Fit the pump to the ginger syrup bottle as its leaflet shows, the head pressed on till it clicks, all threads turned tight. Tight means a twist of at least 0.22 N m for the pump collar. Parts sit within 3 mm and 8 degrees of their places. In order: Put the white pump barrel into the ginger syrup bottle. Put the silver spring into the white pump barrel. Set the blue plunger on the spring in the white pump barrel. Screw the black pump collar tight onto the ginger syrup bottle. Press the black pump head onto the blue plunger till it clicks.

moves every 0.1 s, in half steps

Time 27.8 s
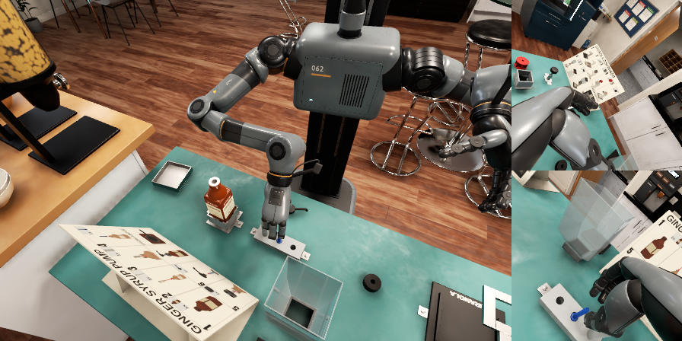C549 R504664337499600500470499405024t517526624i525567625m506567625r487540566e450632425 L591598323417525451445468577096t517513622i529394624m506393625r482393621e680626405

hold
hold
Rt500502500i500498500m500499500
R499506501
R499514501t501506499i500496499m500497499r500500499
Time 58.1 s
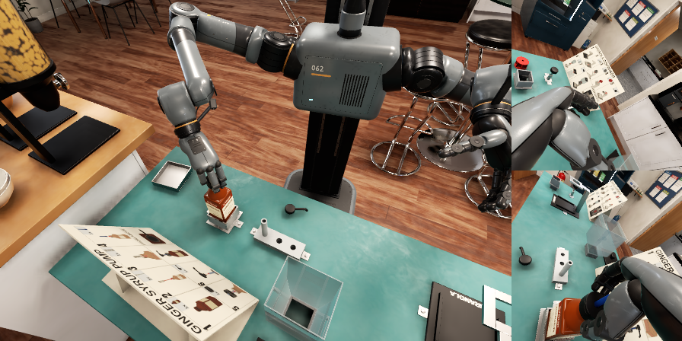C549 R460637363498600500554501416049t517514624i526579625m506580625r487540567e440577468 L591598323417525451445468577096t517513622i529394624m506393625r482393621e680626405

R500498500501402499500
R500498500503398497500
R500500500503398497500e501502405
R500500500503398497500
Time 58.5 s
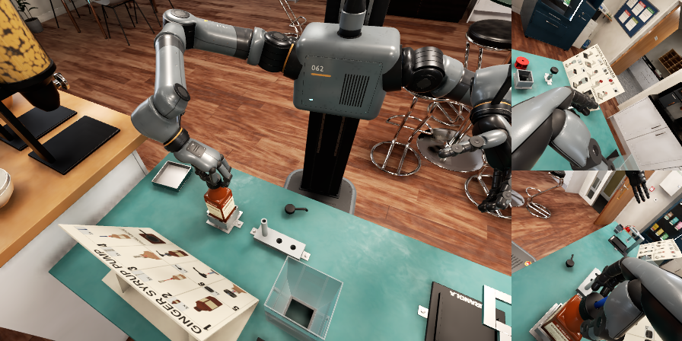C549 R460637363499600500596501474049t517514624i526579625m506580625r487540567e439577451 L591598323417525450445468577096t517513622i529394624m506393625r482393621e680626405

R499498501501398499500
R499500501503408500500
R497500500503424500500e516504433
R499500499503456500500
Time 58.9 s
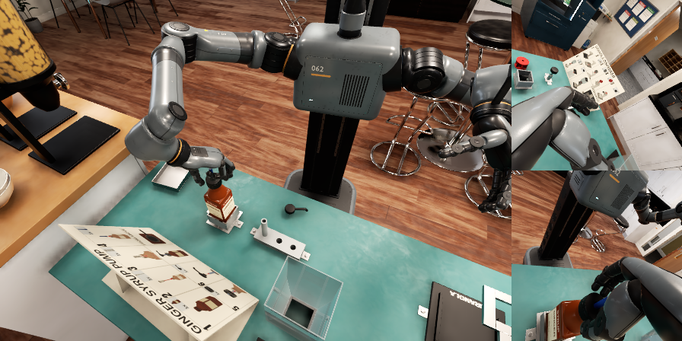C549 R460637363500600500592501539049t517514624i526579625m506580625r487540567e442578435 L591598323417525450445468577096t517513622i529394624m506393625r482393621e680626405

hold
hold
hold
hold
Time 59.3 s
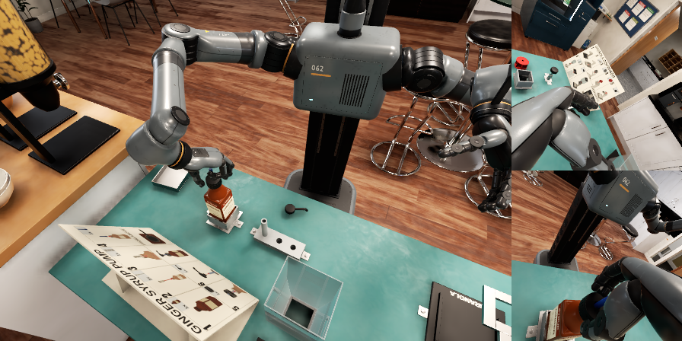C549 R460637363499600500589500545049t517514624i526579625m506580625r487540567e443578433 L591598323417525451445468577096t517513622i529394624m506393625r482393621e680626405

Rt500503500i500497500m500497500
Rt500505500i499494500m500494500
R501502501t500505500
Rt500505500i499494500m500494500
R499502501t500501500i499494500m500494500
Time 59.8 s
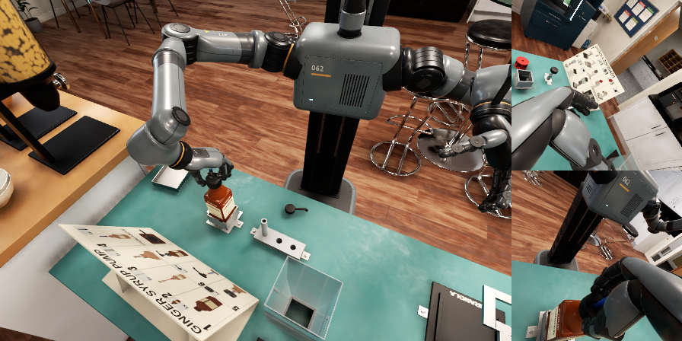C549 R460637363499600501589501545039t516518624i526573625m506574625r487540567e442578433 L591598323417525451445468577096t517513622i529394624m506393625r482393621e680626405

R500502500t500499500i499494500m500494500
R500504500t501503499i500498499m500498499
R499504499500504500500t501509499i500497499m500497499r500500498
R497504500500530500500t501515498i500496499m500496498r500500497
